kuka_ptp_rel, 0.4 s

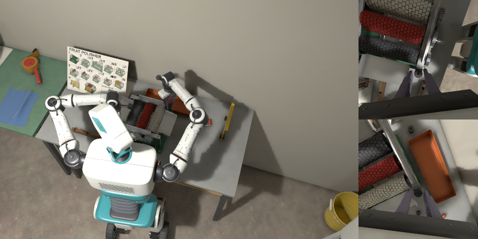R joints 110 22 -109 69 -69 87 -4, 558 -148 154, 0 -1 -100, 74 -68 1, 36. L joints 106 37 -91 116 -75 93 4, 375 122 154, 0 0 -100, -97 -26 0, 36. Torso joints 351. Base. Camera -559 -346 1832, 52 6 -85, 15 -99 2

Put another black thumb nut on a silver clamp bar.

R: PTP_REL {A1 -1.55, A2 0.08, A3 2.78, A4 -0.57, A5 -2.06, A6 1.80, A7 -27.63}
L: PTP_REL {A1 2.70, A2 -0.02, A3 -2.99, A4 -0.09, A5 1.43, A6 -2.07, A7 29.08}
